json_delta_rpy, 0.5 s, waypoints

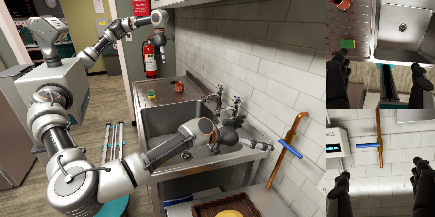R 769 -485 500, 98 -3 -17, 3 100 0, 126, tips 0 -76 145, 23 74 147, 0 74 147, -23 74 147. L 593 159 637, 0 0 -100, 0 -100 0, 126, tips 0 76 145, 23 -74 147, 0 -74 147, -23 -74 147. Base. Camera 374 -857 886, 17 85 -51, 97 -24 -6

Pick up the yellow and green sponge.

{"right": {"position": {"x": -21.1, "y": 2.2, "z": 3.6}, "rotation": {"roll": 0.3, "pitch": 0.0, "yaw": 0.3}, "thumb": {"thumb_x": 0.0, "thumb_y": -0.5, "thumb_z": -0.7}, "index": {"index_x": 0.0, "index_y": -0.1, "index_z": 0.0}, "middle": {"middle_x": 0.0, "middle_y": -0.1, "middle_z": 0.0}, "ring": {"ring_x": 0.0, "ring_y": -0.1, "ring_z": 0.0}}, "left": {"position": {"x": 0.5, "y": 0.3, "z": -0.4}}, "base": {"forward": 0.0, "left": 0.1, "turn_left": 0.0}}
